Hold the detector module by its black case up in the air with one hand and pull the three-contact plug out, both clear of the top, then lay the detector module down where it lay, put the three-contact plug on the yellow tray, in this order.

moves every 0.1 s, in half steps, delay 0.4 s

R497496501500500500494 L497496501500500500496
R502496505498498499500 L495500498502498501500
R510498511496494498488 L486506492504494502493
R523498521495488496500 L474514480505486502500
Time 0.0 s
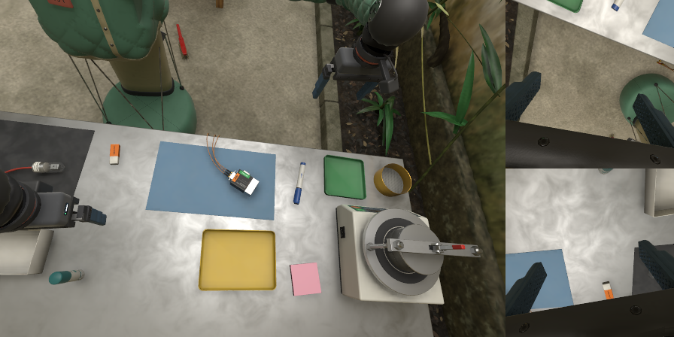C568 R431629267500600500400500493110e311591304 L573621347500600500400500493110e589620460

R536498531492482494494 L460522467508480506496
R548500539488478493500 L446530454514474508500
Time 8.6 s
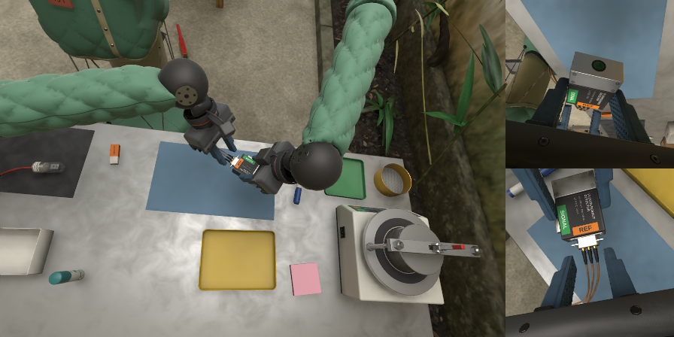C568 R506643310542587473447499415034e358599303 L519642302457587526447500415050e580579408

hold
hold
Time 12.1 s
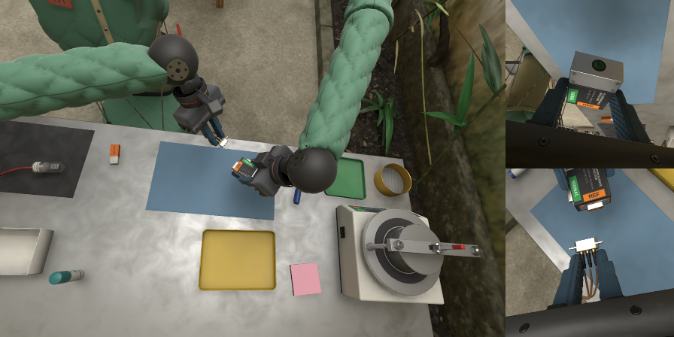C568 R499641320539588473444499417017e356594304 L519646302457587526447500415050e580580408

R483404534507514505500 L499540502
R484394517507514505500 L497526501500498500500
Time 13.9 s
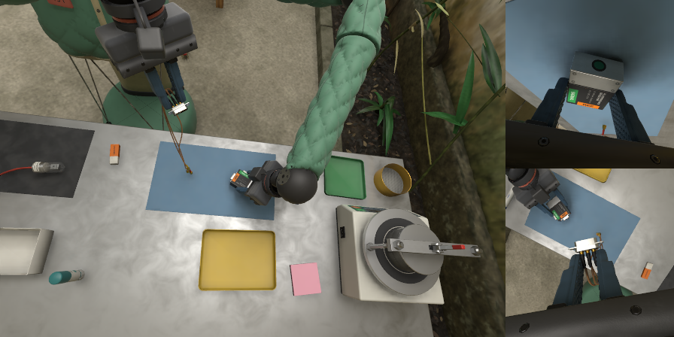C568 R480592311517596477419500441017e349569310 L519669302457586526448500415050e580586404

hold
hold
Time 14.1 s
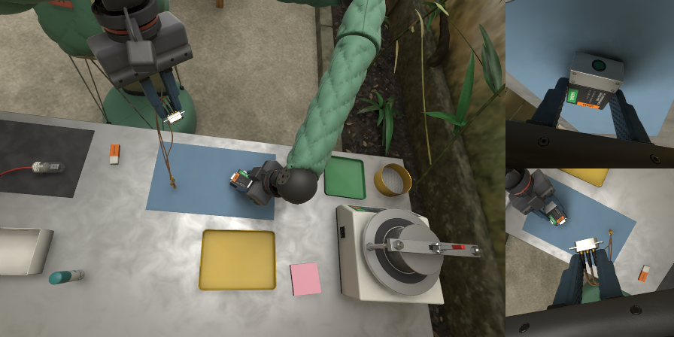C568 R479592307516596477419500442017e347569309 L519669302457586526448500415050e580586404

hold
hold
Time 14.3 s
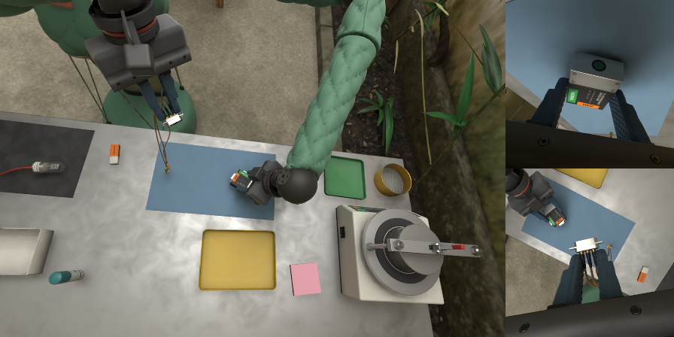C568 R479592307516596477419500442017e347569309 L519669302457586526448500415050e580586404

hold
hold
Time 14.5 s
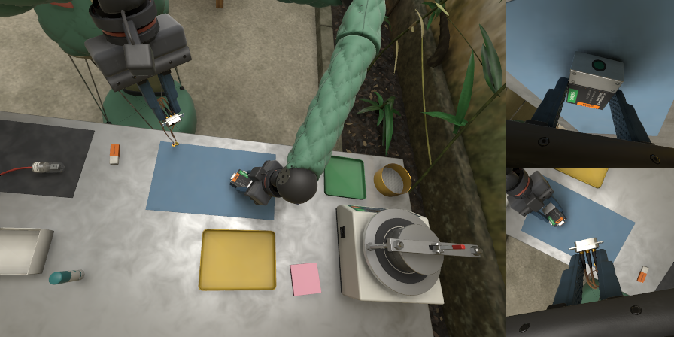C568 R479592307516596477419500442017e347569309 L519669302457586526448500415050e580586404

hold
hold
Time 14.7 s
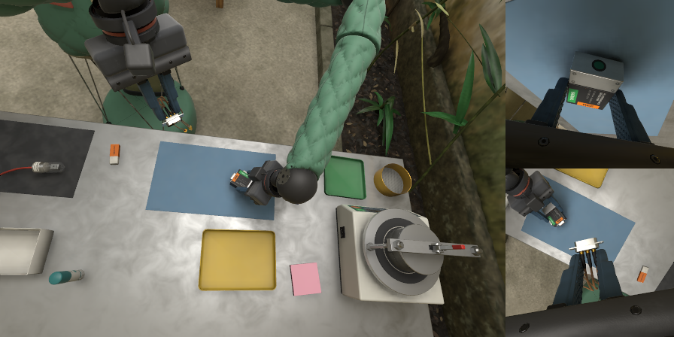C568 R479592307516596477419500442017e347569309 L519669302457586526448500415050e580586404

L497496501500500500522
hold
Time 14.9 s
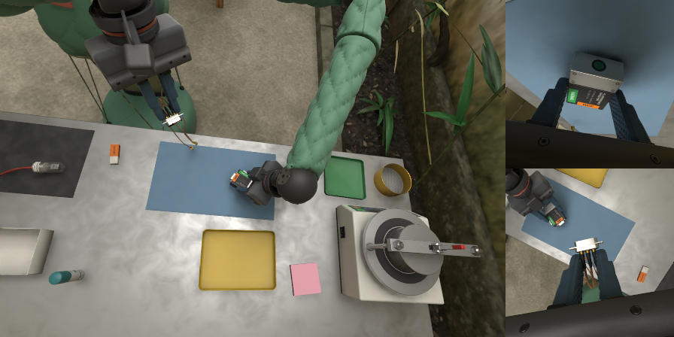C568 R479592307516596477419500442017e347569309 L519669302457586526448500415050e580586404

hold
hold
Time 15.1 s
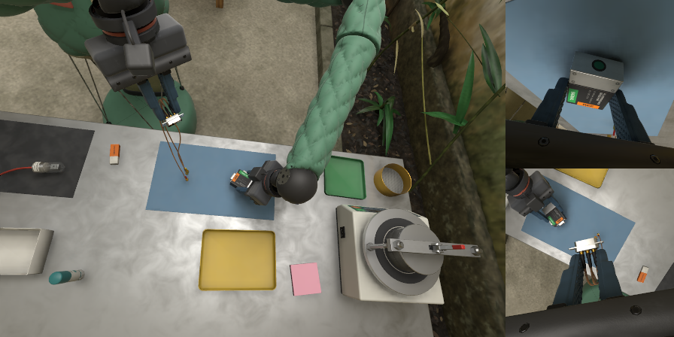C568 R479592307516596477419500442017e347569309 L519669302457586526448500415050e580586404

hold
hold
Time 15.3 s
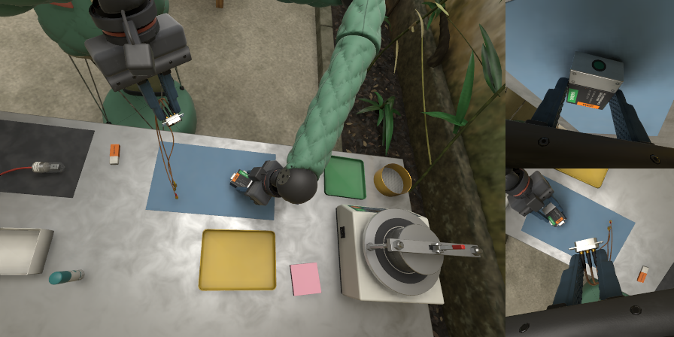C568 R479592307516596477419500442017e347569309 L519669302457586526448500415051e580586404

hold
hold
